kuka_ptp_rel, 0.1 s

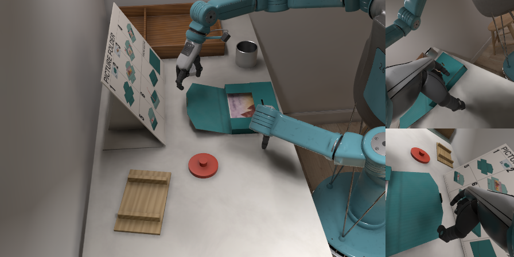R joints 80 45 -62 67 79 -64 -14, 648 -325 82, -7 -4 -100, 86 49 -9, 42, tips 15 8 118, 15 86 119, 6 43 74. L joints 80 5 -80 59 112 -69 -74, 488 -78 29, -7 -14 -99, 44 88 -16, 55, tips 15 0 125, 15 -94 125, 6 -44 74. Torso joints 238. Base. Camera 955 696 931, -21 -68 -71, -95 31 -2

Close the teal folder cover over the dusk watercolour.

R: PTP_REL {A1 -0.21, A2 -0.98, A3 -1.05, A4 -1.85, A5 0.03, A6 0.38, A7 -0.68}
R: GRIP(42.5)
L: PTP_REL {A1 -0.05, A2 0.01, A3 -0.04, A4 0.09, A5 -0.05, A6 0.08, A7 0.06}
L: GRIP(52.1)
